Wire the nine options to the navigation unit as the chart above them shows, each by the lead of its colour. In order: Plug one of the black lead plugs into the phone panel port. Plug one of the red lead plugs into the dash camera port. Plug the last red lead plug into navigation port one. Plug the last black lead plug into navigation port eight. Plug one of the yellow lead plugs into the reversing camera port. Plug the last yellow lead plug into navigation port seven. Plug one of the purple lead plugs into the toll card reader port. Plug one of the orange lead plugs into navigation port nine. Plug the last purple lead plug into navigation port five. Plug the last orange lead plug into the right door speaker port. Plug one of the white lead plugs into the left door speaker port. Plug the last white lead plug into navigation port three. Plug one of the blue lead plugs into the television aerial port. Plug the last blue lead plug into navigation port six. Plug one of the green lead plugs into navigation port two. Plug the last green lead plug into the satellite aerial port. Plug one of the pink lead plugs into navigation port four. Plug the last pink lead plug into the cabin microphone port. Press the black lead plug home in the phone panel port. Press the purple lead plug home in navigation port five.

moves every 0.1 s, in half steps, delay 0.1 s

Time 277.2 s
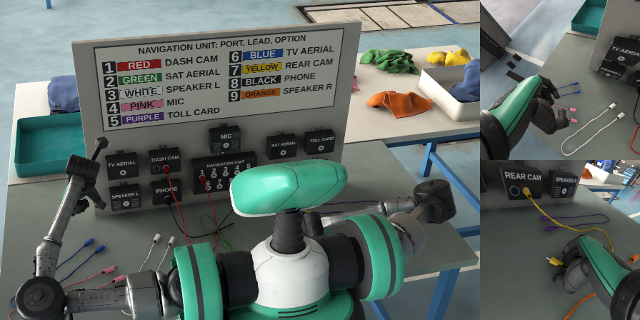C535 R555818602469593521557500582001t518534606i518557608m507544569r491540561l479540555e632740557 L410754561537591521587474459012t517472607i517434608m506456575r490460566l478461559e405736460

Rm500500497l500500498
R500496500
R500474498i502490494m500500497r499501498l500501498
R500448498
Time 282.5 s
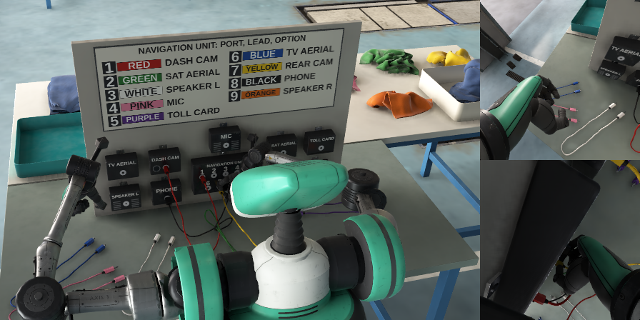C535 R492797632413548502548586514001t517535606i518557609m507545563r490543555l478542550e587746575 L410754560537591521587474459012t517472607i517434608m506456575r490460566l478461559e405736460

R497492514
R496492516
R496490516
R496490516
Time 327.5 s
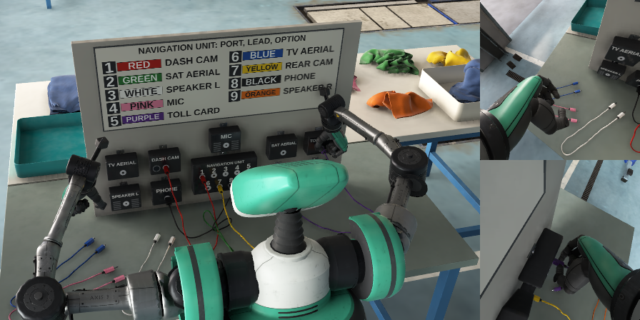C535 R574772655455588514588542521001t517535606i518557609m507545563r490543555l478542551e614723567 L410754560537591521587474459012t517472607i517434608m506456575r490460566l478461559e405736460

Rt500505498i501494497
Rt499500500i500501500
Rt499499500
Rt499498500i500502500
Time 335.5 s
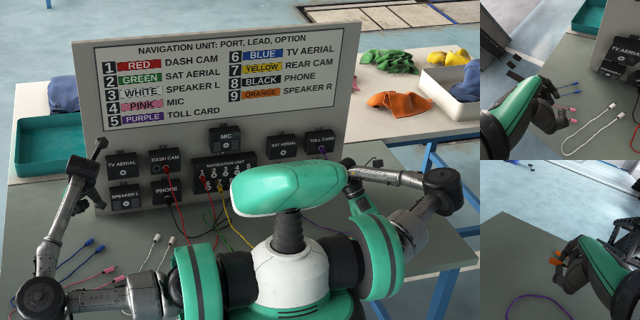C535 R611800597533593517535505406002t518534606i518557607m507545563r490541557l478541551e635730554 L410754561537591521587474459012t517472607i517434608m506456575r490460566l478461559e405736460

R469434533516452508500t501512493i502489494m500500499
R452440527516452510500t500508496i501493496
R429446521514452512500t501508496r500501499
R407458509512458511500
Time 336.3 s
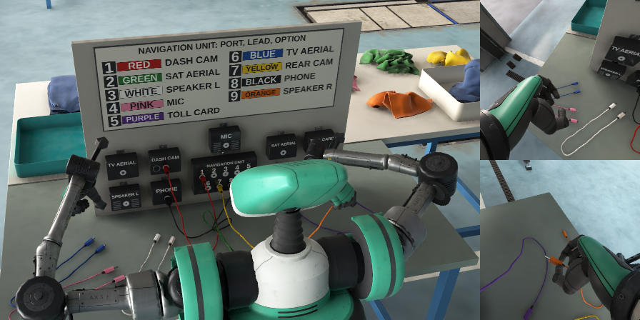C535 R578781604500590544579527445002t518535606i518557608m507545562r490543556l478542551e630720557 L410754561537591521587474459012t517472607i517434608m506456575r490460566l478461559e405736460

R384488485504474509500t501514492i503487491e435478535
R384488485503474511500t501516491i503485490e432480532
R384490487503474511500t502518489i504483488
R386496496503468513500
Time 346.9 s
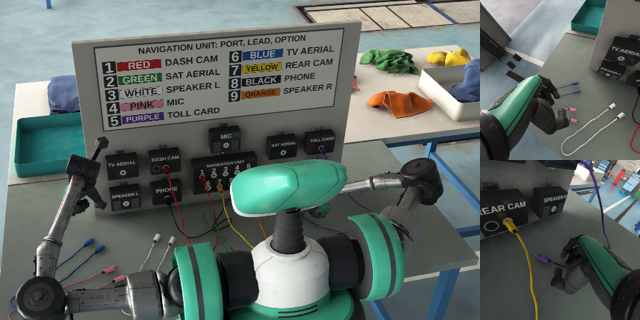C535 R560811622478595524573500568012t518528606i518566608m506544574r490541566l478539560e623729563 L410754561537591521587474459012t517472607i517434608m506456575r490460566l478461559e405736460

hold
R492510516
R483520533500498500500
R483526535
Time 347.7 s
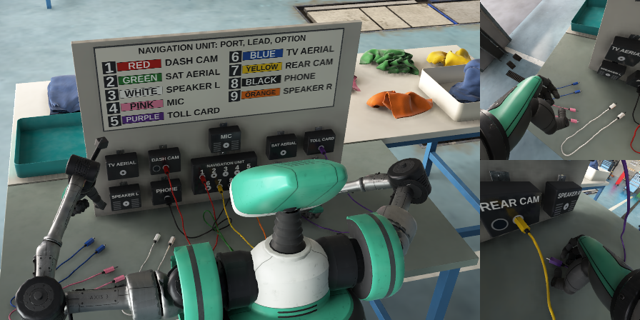C535 R557818630477594524572500569012t518528606i518566608m506544574r490541566l478539560e617732567 L410754561537591521587474459012t517472607i517434608m506456575r490460566l478461559e405736460

hold
hold
Rt499502500i500497500
Rt499504500i500495500
hold
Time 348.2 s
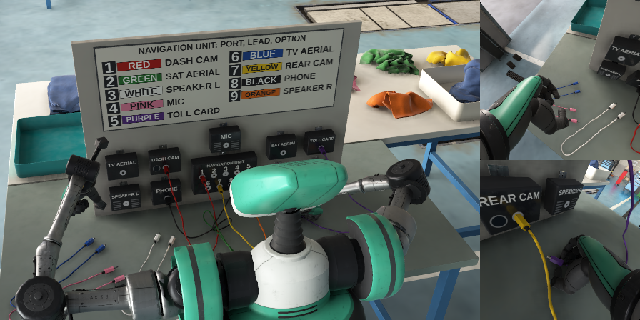C535 R556819629477594524572500569010t518529606i518565608m506543574r490541566l478539560e616733568 L410754561537591521587474459012t517472607i517434608m506456575r490460566l478461559e405736460

Rt500503501i501495500
Rt500502501i501495500
Ri501495500
Rt500499500i500499499
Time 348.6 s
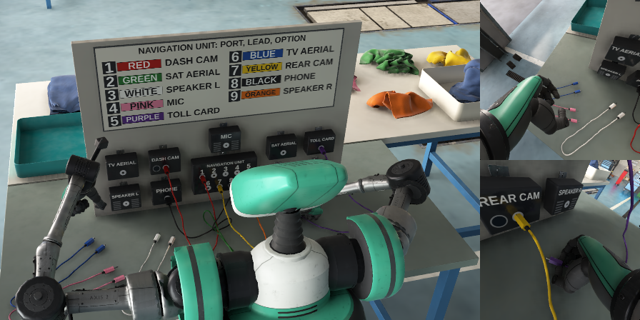C535 R556819629477594524572500569004t518532606i519560608m506543574r490541566l478539560e616733568 L410754560537591521587474459012t517472607i517434608m506456575r490460566l478461559e405736460

Rt501506497i501493496m500500498r500500499l500500499
Rt501514493i502487492m501500497r500500497l501500497
Rt502519490i504483489
Rm500500497r500500497l501501497
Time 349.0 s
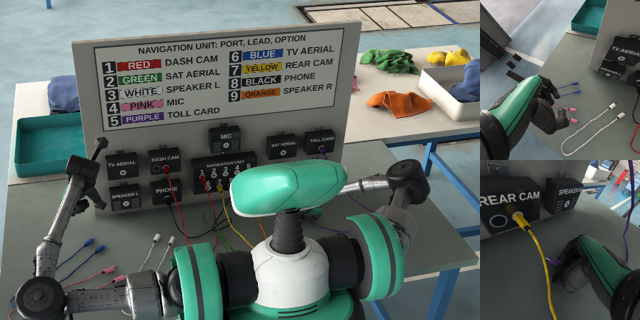C535 R556819629477594524572500569002t518534605i519557607m506543572r490541564l479539558e616733568 L410754561537591521587474459012t517472607i517434608m506456575r490460566l478461559e405736460

Rt502519490i504482489m500500497r500500497l501500498
Rm500500497l500500498
Rt502519489m500500497r500500497l500500498
Rm500500497l500500498
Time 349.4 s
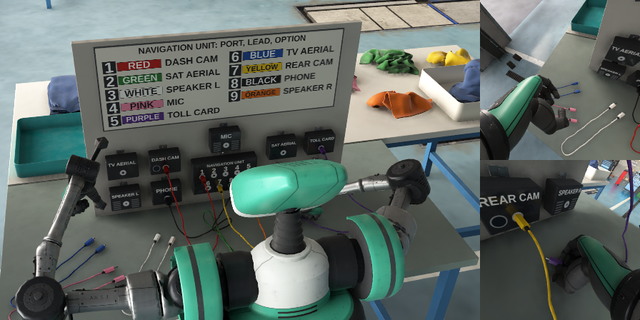C535 R557819629477594524572500569001t518534606i519557607m507543568r490541560l479540555e616733568 L410754560537591521587474459012t517472607i517434608m506456575r490460566l478461559e405736460

R500500498
R507488489m500500497r500501498l500501498
R514472479
R519458474t501515491i503485491m500501497r500501498l500501498
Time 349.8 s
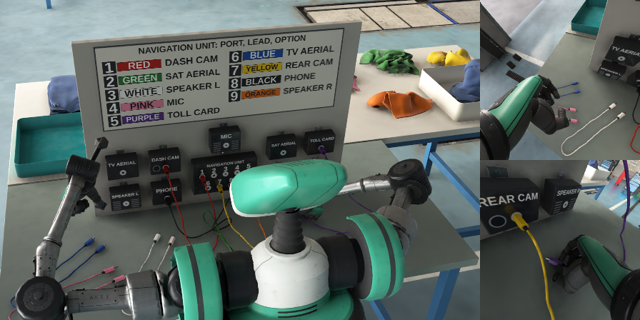C535 R557818628477594524572500569001t518535606i518557607m507544565r490541558l479540552e617733567 L410754561537591521587474459012t517472607i517434608m506456575r490460566l478461559e405736460

R519454472t500510494i502489494r499501498l500501498
R517458473i502490494
R514466479t501512493i503488493m500501499r499501499e521480483
R507480487t501514492i503486491m500501500r500501500e511486490
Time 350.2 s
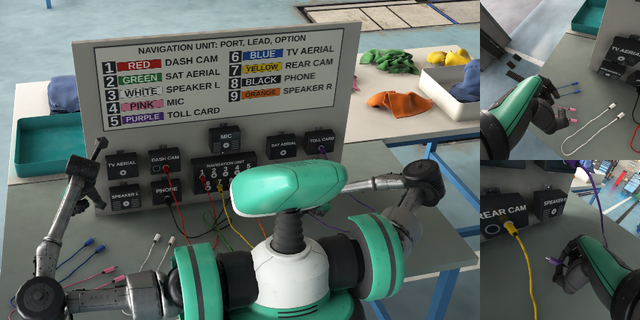C535 R561808622477594524572500569001t518535606i518557608m507545563r490542556l478541550e624729563 L410754561537591521587474459012t517472607i517434608m506456575r490460566l478461559e405736460

Rt501510495i502489494m500501499r500501499l500501500
Rt501508496i502491495
Rr500501500
Rm500500501
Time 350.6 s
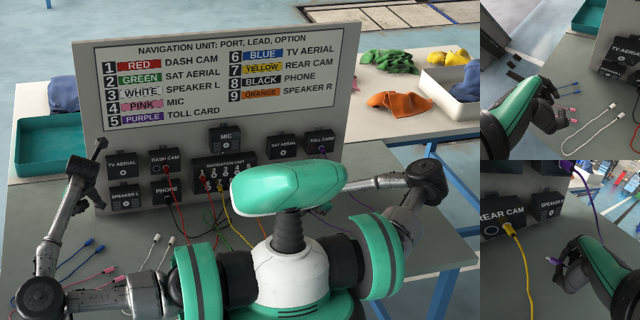C535 R562807621477594524572500569002t518535606i518557608m507546562r490543555l478542550e626728561 L410754561537591521587474459012t517472607i517434608m506456575r490460566l478461559e405736460

hold
R502490490
R509476473498500500500
R510452459495506503500
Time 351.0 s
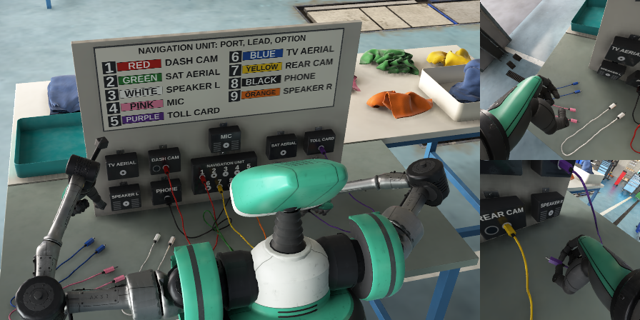C535 R562806620477594524572500569002t518535606i519557608m507546563r490543556l478542550e626727561 L410754561537591521587474459012t517472607i517434608m506456575r490460566l478461559e405736460

R510428451491514510500t500509495i501490494
R496414450488522515500t501511494i502488493
R474414446487526517500t501513493i503487492
R442434450487526517500t501515492i503485490e469464517
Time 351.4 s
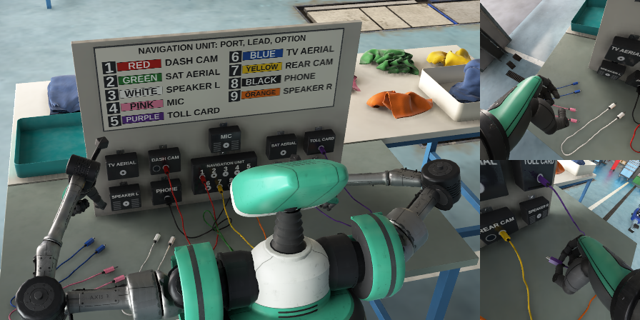C535 R562790610472594521579510560002t518535606i518557608m507546563r490543556l478542550e632724555 L410754560537591521587474459012t517472607i517434608m506456575r490460566l478461559e405736460

R411464459487522517500t502517490i504483488
R392486469490520516500t502518489i504482487
R386496477492520516500
R392494502491524518500
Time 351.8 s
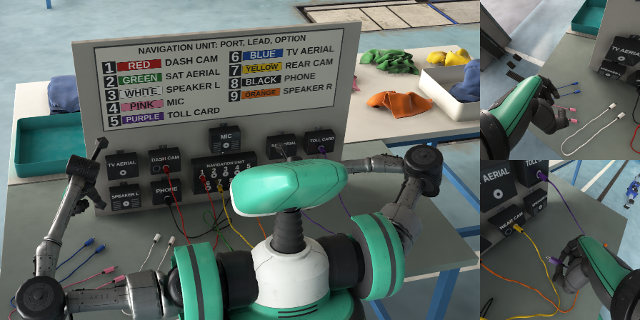C535 R543783602464591520586524545001t518535606i519557608m507546563r490543556l478542550e622718562 L410754561537591521587474459012t517472607i517434608m506456575r490460566l478461559e405736460

R404486536490526522500
R422484563492526523500e432498524
R444492575496520517500
R462506575497512512500
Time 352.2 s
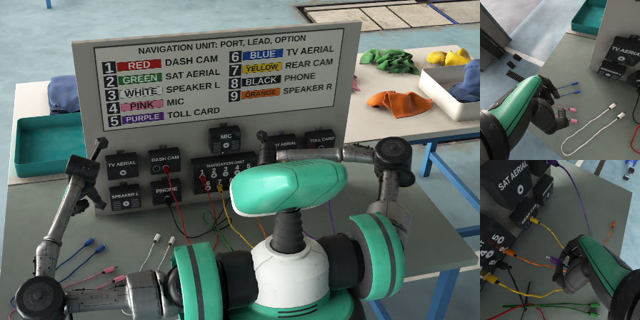C535 R524781610456587522588538527001t518535605i519557608m507546563r490543556l478542550e604718570 L410754561537591521587474459012t517472607i517434608m506456575r490460566l478461559e405736460

R475518574500506508500
R483522566
R488520555
R493514537
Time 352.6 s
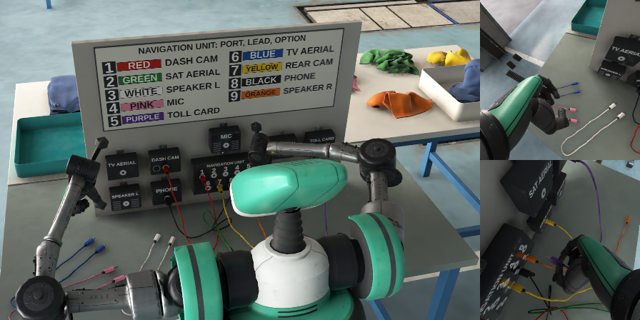C535 R518785625453585523588542523001t518535605i519557608m507546563r490543556l478542550e595721573 L410754561537591521587474459012t517472607i517434608m506456575r490460566l478461559e405736460

R497506520
Rt501516491i504483488
Rt500512494i503486491m500500499r500500499
Rt500507496i502490494
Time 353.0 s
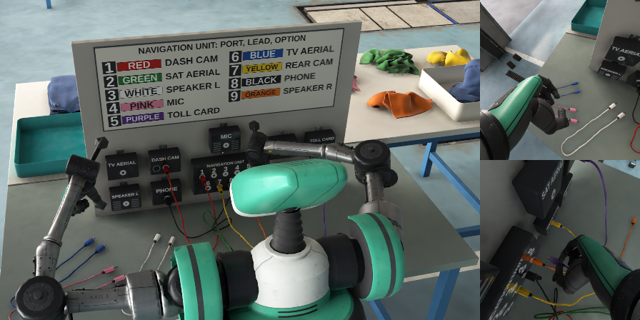C535 R518786628453585523588542523001t518535605i518557608m507546563r490543556l478542550e592723573 L410754561537591521587474459012t517472607i517434608m506456575r490460566l478461559e405736460

Rt500507497
R500500500498500500500i502491494
R498500508494496499500m500500501
R496500516488492497500
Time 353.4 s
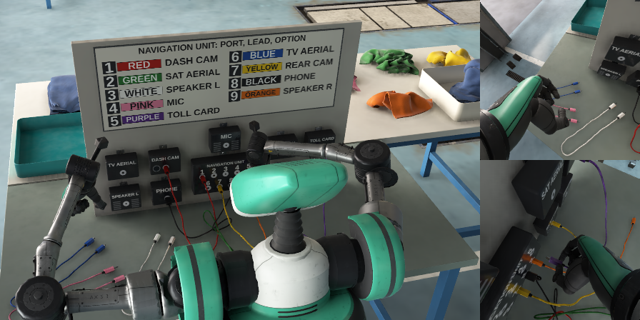C535 R518786629453585522588542523002t518535606i518557608m507546562r490543555l478542550e592723573 L410754561537591521587474459012t517472607i517434608m506456575r490460566l478461559e405736460

R497498522488492497500
R494498523490492498500
R494500523494496499500
R495500521
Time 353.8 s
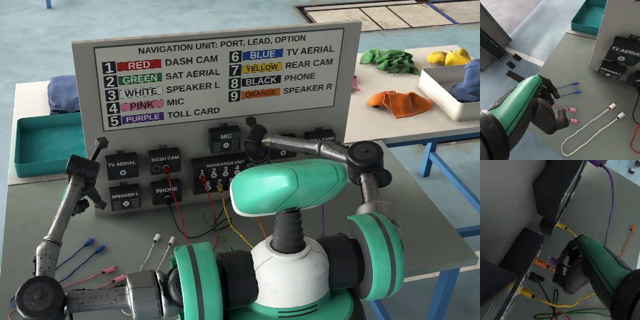C535 R517786633454588513587542525002t518534606i518557608m507546563r490543555l478542550e588724574 L410754561537591521587474459012t517472607i517434608m506456575r490460566l478461559e405736460

R497500514
hold
hold
hold
R500496500
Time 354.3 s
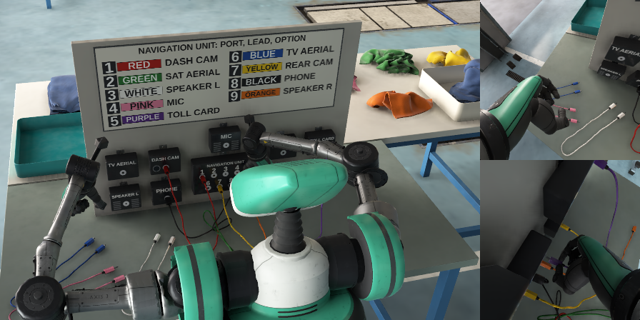C535 R516787635454588513587542525002t518534606i518557608m507546563r490543555l478542550e585725574 L410754561537591521587474459012t517472607i517434608m506456575r490460566l478461559e405736460

R500496502500502500500
R499496504
R499498504498504500500
R499498506
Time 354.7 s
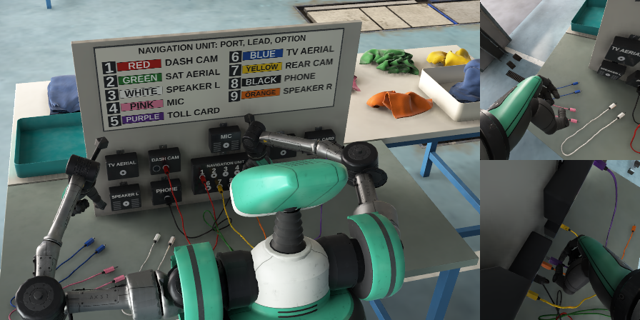C535 R516786636454588513587542524002t518534606i518557608m507546563r490543555l478542550e584725574 L410754561537591521587474459012t517472607i517434608m506456575r490460566l478461559e405736460

R496500507
R496500509
R496500509t500509496i502490494r500500501
R495500511t501511495i503488493
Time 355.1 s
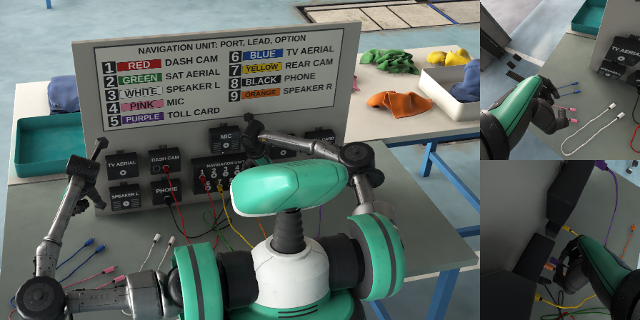C535 R515786637454588513588542522002t517535606i518557608m507546563r490543555l478542550e582725574 L410754560537591521587474459012t517472607i517434608m506456575r490460566l478461559e405736460

R495500511t502512493i503486491
R495498511t503514492i503484489
Rt503516491i503482488
R496496509t504518489i504481486
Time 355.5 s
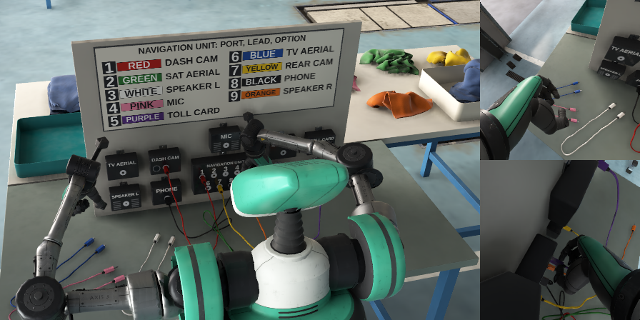C535 R515786638455588513588542522002t516535606i519558608m507546563r490543556l478543550e581726574 L410754560537591521587474459012t517472607i517434608m506456575r490460566l478461559e405736460

R494496509
R493496511
Rt504518490
R495496513
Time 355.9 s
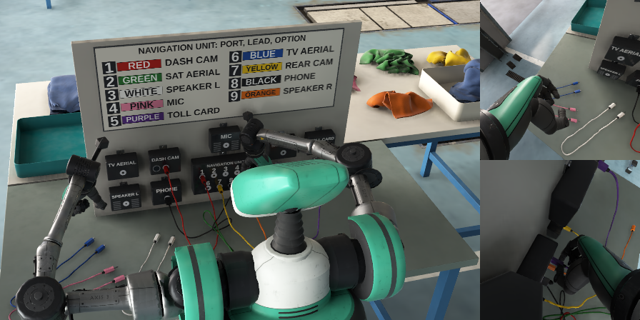C535 R515786638455588513588542522002t516535605i518558608m507546563r490543556l478543550e580726574 L410754560537591521587474459012t517472607i517434608m506456575r490460566l478461559e405736460

R494496515
R492496515
R493498513
hold
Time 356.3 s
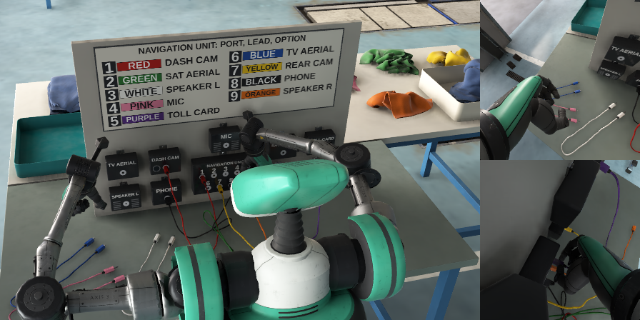C535 R515786639455588513588542521001t515535605i518558608m507546563r490543556l478543550e579726574 L410754560537591521587474459012t517472607i517434608m506456575r490460566l478461559e405736460

R494496509
hold
hold
R498496501
R501498494t503514493i503485491
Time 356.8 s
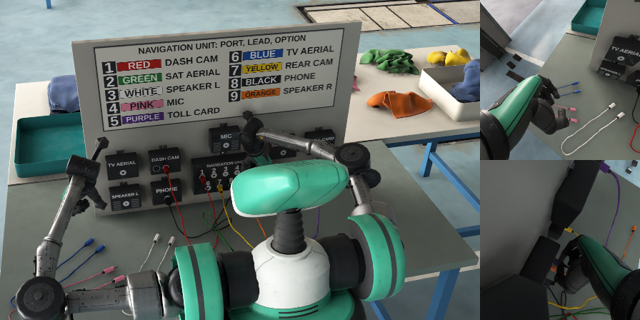C535 R515786639455588513588542522001t515536605i518558608m507546563r490543556l478543550e579726574 L410754560537591521587474459012t517472607i517434608m506456575r490460566l478461559e405736460

R501498494t501505497i501494497
Rt499500500i500501500
Rt499499500
Rt499498500i499502500
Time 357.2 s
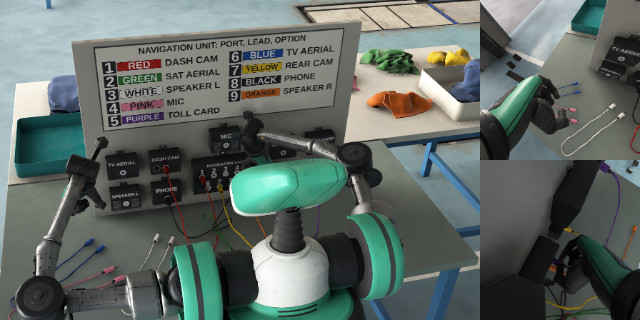C535 R515786639454588513588542522002t516535606i518558609m507546563r490543556l478543550e581725574 L410754561537591521587474459012t517472607i517434608m506456575r490460566l478461559e405736460

Rt500497500i500502500
Rt500495500i499506499m500499502r500499501l500499501
Rt501496500m500498506r500500503l500499502
Rt502498500i500503499m500498507r500499505l500499504
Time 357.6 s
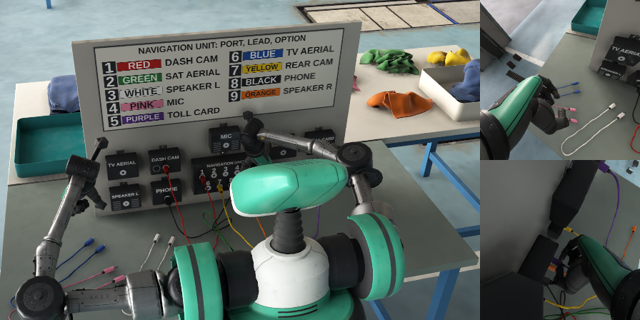C535 R515785639454588513588542522007t515532606i518562609m507545563r490543556l478542551e581725574 L410754561537591521587474459012t517472607i517434608m506456575r490460566l478461559e405736460

Rt502499501m500499507r500499503l501498506
R500500498502500500500m500500505r500498506l501499503
R504498491508502502500m500500504l500500502
R507498481514506503500r500499504l500500502
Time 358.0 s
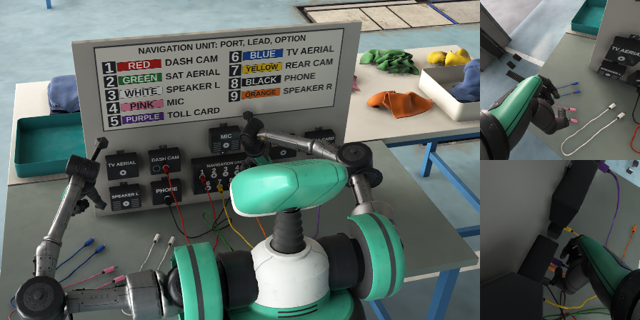C535 R515786639454588513588542523010t517530606i518565608m507543572r490541561l478540556e581725574 L410754561537591521587474459012t517472607i517434608m506456575r490460566l478461559e405736460

R508496475517508504500
R509498473517510504500r500500501
R508498477517508504500r500500501l501500501
R505498481516506504500
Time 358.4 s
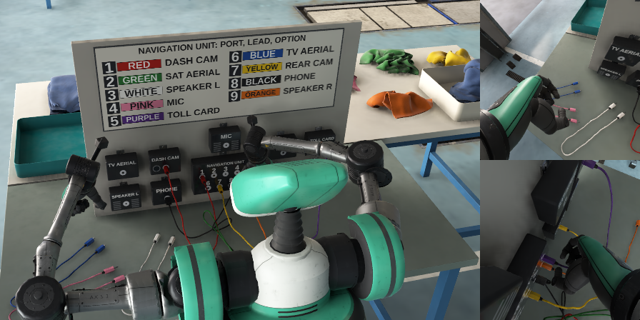C535 R516785635453585524588542523010t517529607i518565608m507543574r490540565l478540558e588723574 L410754561537591521587474459012t517472607i517434608m506456575r490460566l478461559e405736460

R503498488508504502500
R501500494502502500500l500499501
hold
hold
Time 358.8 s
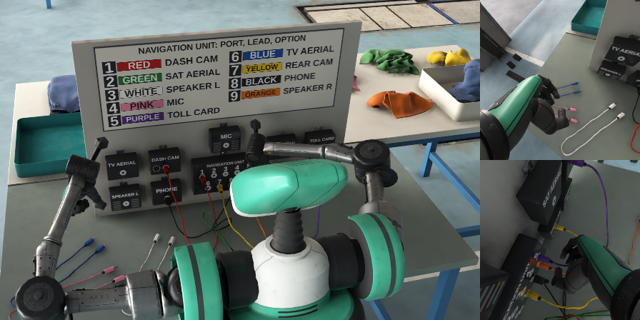C535 R517785632452581533588542523010t517529607i518565608m507543574r490540566l479540559e592722573 L410754561537591521587474459012t517472607i517434608m506456575r490460566l478461559e405736460

R510486478500500498500t500499500i499501500
R521474452501500494500e525470490
R527464433502500492500i500501500e532468487
R529462425502502490500e532472487
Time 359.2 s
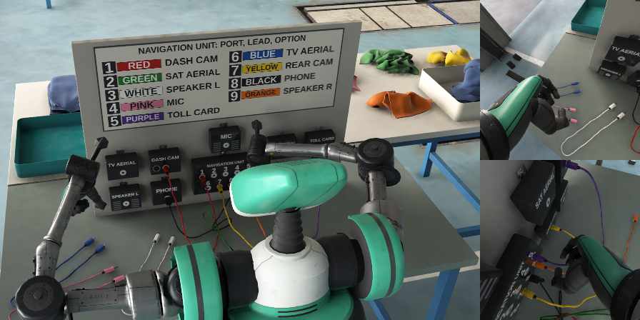C535 R519782627454582534588541523011t517529607i517566608m507543574r490540566l479539559e595720572 L410754561537591521587474459012t517472607i517434608m506456575r490460566l478461559e405736460

R530466421501510490500e522474487
R530474421499518487500e513474489
R526488428499532487500e489478495
R524502438497544487500
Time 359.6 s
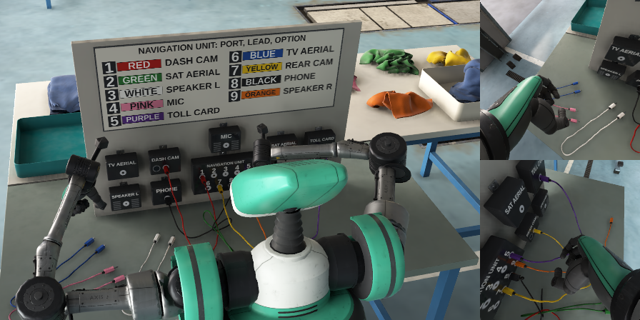C535 R526776611462585537592534517011t517528607i518566608m507543574r490540566l479539559e600714570 L410754561537591521587474459012t517472607i517434608m506456575r490460566l478461559e405736460

R530510448495552488500e467482500
R542514457493552488500e477468492
R569512466492550490500e503468486
R595512475492548490500e536486487
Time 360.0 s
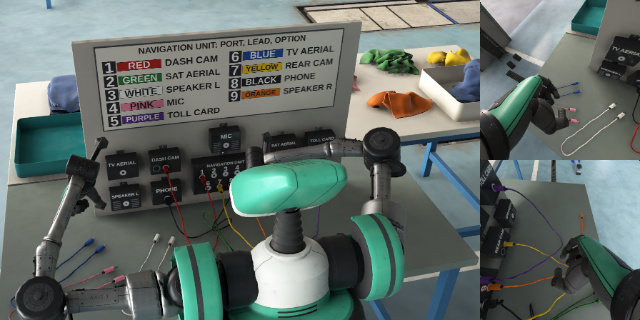C535 R533777600484588544595526484011t517528607i518566608m507543574r490540566l479539559e595710569 L410754561537591521587474459012t517472607i517434608m506456575r490460566l478461559e405736460

R613512487494544492500
R618514497493536494500
R622512500493532494500
R622510500493532494500
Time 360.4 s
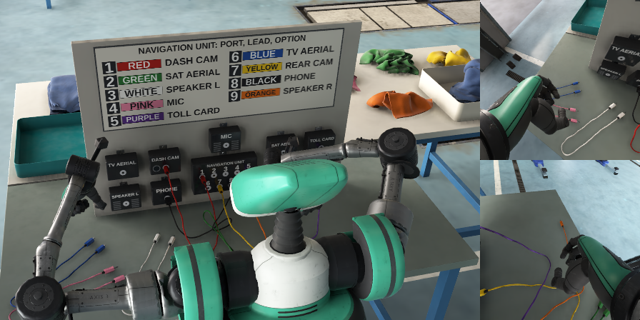C535 R556780597502590543587520455011t517528607i518566608m507543574r490540566l479539559e607709566 L410754561537591521587474459012t517472607i517434608m506456575r490460566l478461559e405736460

R620512499493532494500e579518464
R618514497493534494500e571520462
R610520489491540496500e565528465
R599526478491548496500e553532470
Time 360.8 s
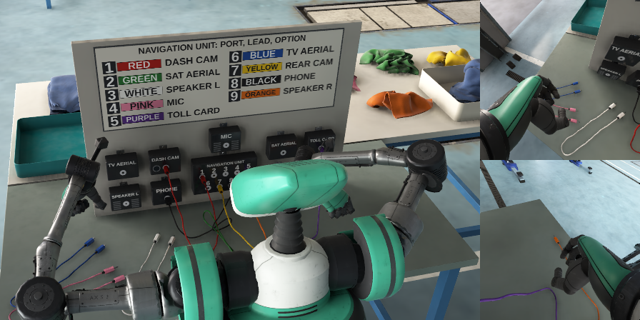C535 R582783597514592536575514435011t517528607i518566608m507543574r490540566l479539559e624713559 L410754561537590521587474459012t517472607i517434608m506456575r490460566l478461559e405736460

R573534465489552495500e536530480
R550538459489552495500e526534488
R532542455488552497500e521530489
R523548456488548499500
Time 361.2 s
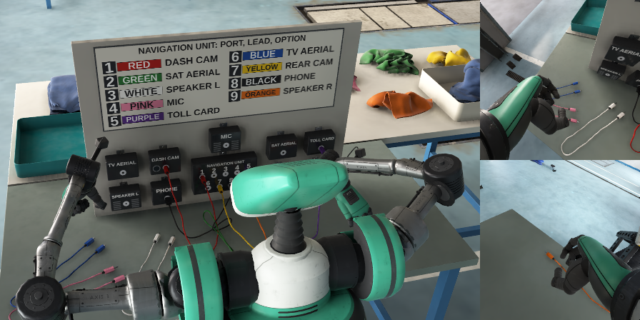C535 R597788591526594524551508415011t517528607i518566608m507543574r490540566l479539559e633720554 L410754561537591521587474459012t517472607i517434608m506456575r490460566l478461559e405736460

R516564469492536500500
R511578482494520500500
R504574491498508501500
R500558498
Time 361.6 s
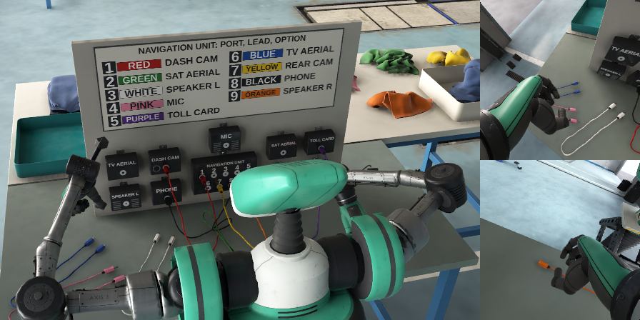C535 R602803582532594507522500403011t517528607i518566608m507543574r490540566l479539559e635726554 L410754561537591521587474459012t517472607i517434608m506456575r490460566l478461559e405736460

R500532500
hold
hold
hold
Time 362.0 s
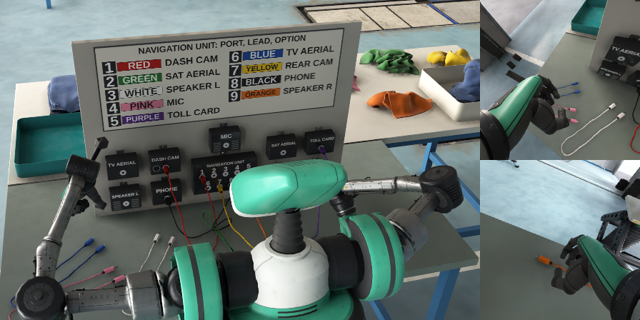C535 R603811582532594507522500402011t517528607i518566608m507543574r490540566l479539559e634729555 L410754561537591521587474459012t517472607i517434608m506456575r490460566l478461559e405736460

hold
hold
R515510500500502500500
R531520502
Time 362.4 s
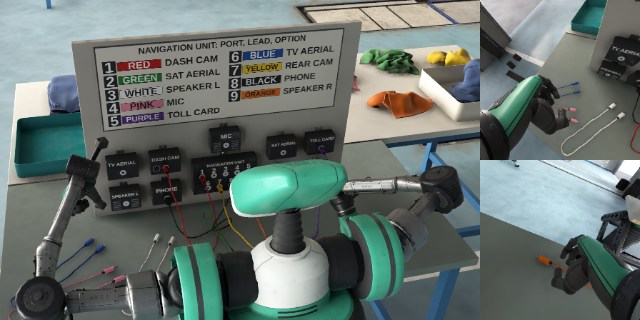C535 R603811582532595507522500402011t517528607i518566608m507543574r490540566l479539559e634729555 L410754561537591521587474459012t517472607i517434608m506456575r490460566l478461559e405736460

R532526502500502500500e513518489
R524528502500502500500e510522492
R515526500e502514499
R506524500
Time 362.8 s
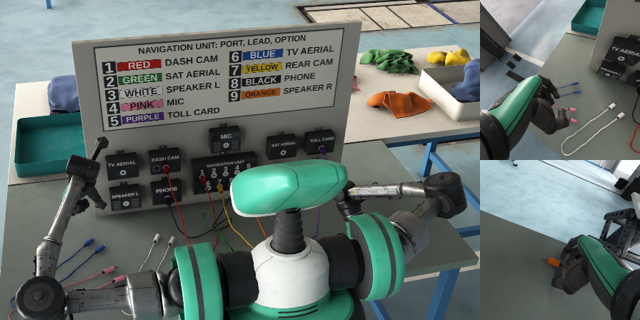C535 R609817582532595506520500402011t517528607i518566608m507543574r490540566l479539559e636732553 L410754561537591521587474459012t517472607i517434608m506456575r490460566l478461559e405736460

R502514500
hold
Rt500499500
Rt500503500i500498500
Rt500505500i500496500
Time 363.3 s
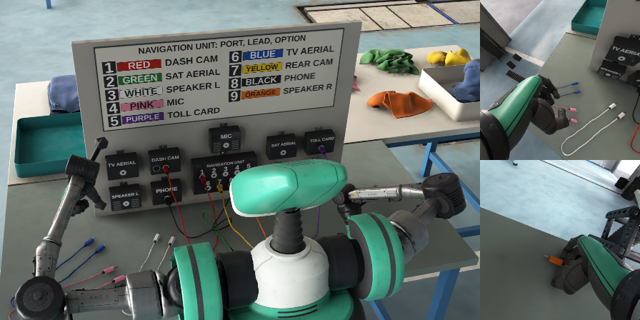C535 R609819582532595507520500402011t518528606i518566607m507543574r490540566l479539559e636733554 L410754561537591521587474459012t517472607i517434608m506456575r490460566l478461559e405736460

hold
Ri501496501
Ri501496501
Ri500496501
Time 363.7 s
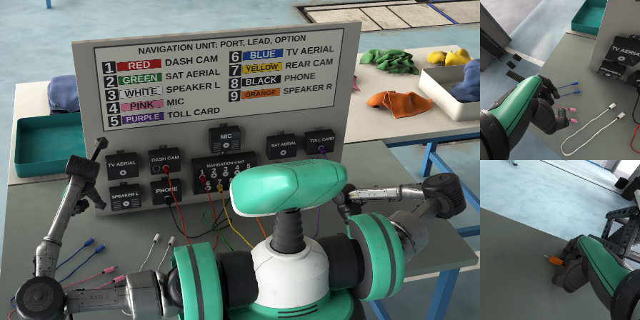C535 R609819582532595507520500402004t518533606i518561607m507543574r490540566l479539559e636733554 L410754560537591521587474459012t517472607i517434608m506456575r490460566l478461559e405736460

Rt500500499i500498499
Rt501508496i501491495m500500498r500500498l500500498
R500502502t502516491i503485490m500500497r500500497l501500497
Rt502518490i503484490m500500497
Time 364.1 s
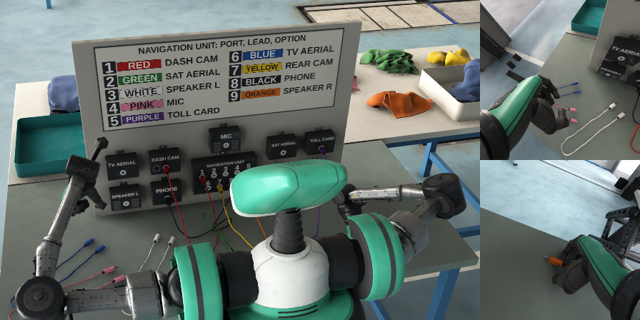C535 R609819582532595506520500402002t518534605i519558606m507543573r490540565l478539558e636733554 L410754561537591521587474459012t517472607i517434608m506456575r490460566l478461559e405736460

R500500500t502517491i503485492m500500497r500500497l501501497
Rt501513495i501489496m500500497r500500497
Rt500508497i500493498m500500497r500500497l500500498
Rt501509496m500500497r500500497l500500498
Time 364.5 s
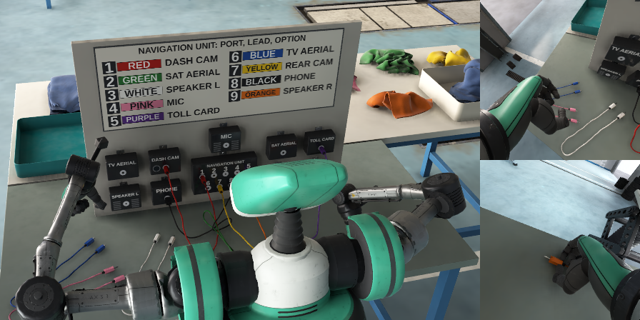C535 R609819582532595507520500402001t518535605i519558607m507543569r490540561l479540555e636733554 L410754561537591521587474459012t517472607i517434608m506456575r490460566l478461559e405736460

Rt501511494i502490495m500500497l500500498
R500498500t502514492i503488493m500500497r500501497l500501498
R502476499t502516491i503486492m500500497l500501498
R502450500i503487493m500501498
